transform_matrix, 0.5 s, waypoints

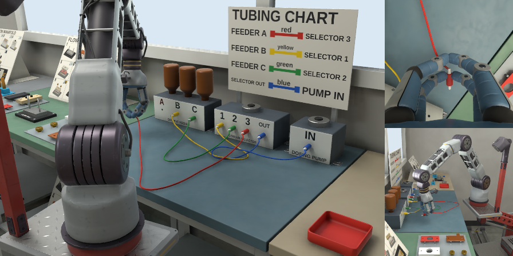R 777 280 79, -19 -7 -98, -33 94 0, 0, tips 18 -4 145, 18 5 145, -18 11 144, -18 -11 144. Base. Camera -270 -540 512, 82 46 -35, 48 -88 -3
matrix: -0.925 -0.331 -0.187 0.777 -0.324 0.944 -0.068 0.280 0.199 -0.002 -0.980 0.079; gripper: 0.000; thumb: 0.018 -0.004 0.145; index: 0.018 0.005 0.145; middle: -0.018 0.011 0.144; ring: -0.018 -0.011 0.144
base: 0.000 0.000 0.000

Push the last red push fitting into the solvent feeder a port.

matrix: -0.968 0.157 -0.193 0.873 0.154 0.988 0.031 0.290 0.196 0.000 -0.981 0.059; thumb: 0.018 0.018 0.130; index: 0.018 -0.029 0.121; middle: -0.018 -0.021 0.125; ring: -0.018 0.022 0.125
